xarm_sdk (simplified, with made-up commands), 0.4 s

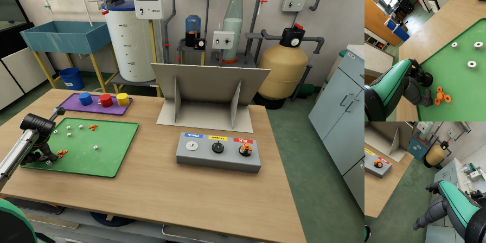R 381 -321 257, -1 0 -100, 100 0 -1, 96, tips 15 -12 123, 21 106 124, 4 106 125, -13 107 122, -28 104 102. L 326 637 1, -1 1 -100, 17 -98 -1, 31, tips 16 -16 107, 16 -79 108, 6 -44 75, -10 -40 66, -22 -39 59. Base. Head 17 39. Camera 103 25 532, 71 23 -66, 30 -96 -1
right.set_servo_cartesian([381.1, -321.1, 257.0, -179.4, 0.1, 90.2])
right.set_gripper_position(850)
right.move_thumb(15.0, -12.0, 123.1)
right.move_index(21.1, 105.7, 124.2)
right.move_middle(4.0, 106.2, 125.3)
right.move_ring(-12.5, 106.7, 121.6)
right.move_little(-28.1, 104.4, 102.2)
left.set_servo_cartesian([325.8, 636.9, 1.2, -179.5, 0.6, 10.0])
left.set_gripper_position(271)
left.move_thumb(15.6, -15.6, 107.3)
left.move_index(16.0, -78.6, 108.2)
left.move_middle(6.4, -43.9, 74.5)
left.move_ring(-9.9, -40.4, 65.9)
left.move_little(-21.6, -39.1, 59.4)
base.move(0.0, 0.0, 0.0)
head.move(17.2, 39.0)

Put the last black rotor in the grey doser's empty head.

right.set_servo_cartesian([381.3, -320.7, 257.1, -179.4, 0.1, 90.2])
right.move_thumb(14.9, -11.9, 123.1)
left.set_servo_cartesian([331.3, 637.9, 7.8, -179.1, 0.6, 15.5])
left.set_gripper_position(282)
left.move_thumb(15.6, -14.4, 107.5)
left.move_index(15.0, -78.7, 108.2)
left.move_middle(6.4, -43.9, 73.8)
left.move_ring(-9.9, -40.5, 65.8)
left.move_little(-21.4, -39.1, 59.4)
base.move(0.1, 0.0, 0.0)
